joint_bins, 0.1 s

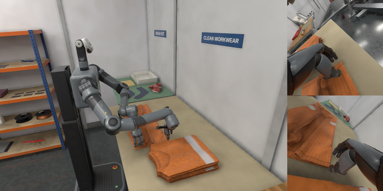R joints 23 50 -18 81 93 -77 -71, 563 -313 47, 3 9 -100, 20 98 9, 38, tips 17 20 123, 26 74 125, 6 74 124, -15 74 121. L joints 62 -7 -85 80 48 -52 19, 332 -327 45, -1 6 -100, -10 99 6, 38, tips 17 -20 123, 26 -74 125, 6 -74 124, -15 -74 121. Torso joints 687. Base. Camera 226 -1308 791, 17 91 -38, 98 -21 -6

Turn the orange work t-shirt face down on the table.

128 128 128 128 128 128 128 101 128 128 128 128 128 128 128 128 128 128 128 128 129 128 127 127 129 129 128 101 128 128 128 128 128 128 128 128 128 128 128 128 128 128 128 128
